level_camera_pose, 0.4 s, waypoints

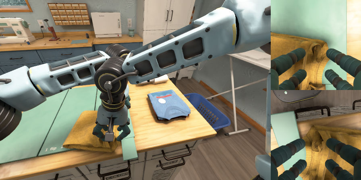R -77 333 203, -14 99 -1, -99 -14 -7, 30, tips 18 -23 131, 19 23 131, -19 22 131, -19 -22 131. L -79 334 315, -14 99 -1, 99 14 8, 29, tips 18 23 131, 19 -23 131, -19 -22 131, -19 22 131. Base. Camera 1254, 0 60 80, 100 0 0
R481583301486599499401486493030t500500500i500500500m500500500r500500500 L480583329486599499599514508029t500500500i500500500m500500500r500500500 B500500500

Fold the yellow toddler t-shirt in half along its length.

R475586302498600500400498495018t500507499i500491498m500490498r500510498 L476586329498600500600502506013t500491499i500511498m500511499r500489498
